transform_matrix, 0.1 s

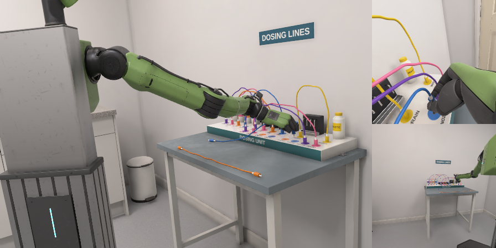R 370 -801 901, 43 -58 -69, -77 -64 6, 2, tips 14 36 125, 16 60 126, 7 45 63, -10 43 56. Base. Camera -946 -472 1220, 98 9 -19, 7 -99 -9
matrix: 0.473 -0.768 0.432 0.370 -0.505 -0.638 -0.582 -0.801 0.722 0.057 -0.689 0.901; gripper: 0.002; thumb: 0.014 0.036 0.125; index: 0.016 0.060 0.126; middle: 0.007 0.045 0.063; ring: -0.010 0.043 0.056
base: 0.000 0.000 0.000

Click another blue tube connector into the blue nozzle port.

matrix: 0.471 -0.757 0.453 0.373 -0.520 -0.653 -0.551 -0.807 0.713 0.024 -0.701 0.884; gripper: 0.000; thumb: 0.015 0.044 0.122; index: 0.017 0.052 0.123; middle: 0.007 0.045 0.064; ring: -0.010 0.043 0.057
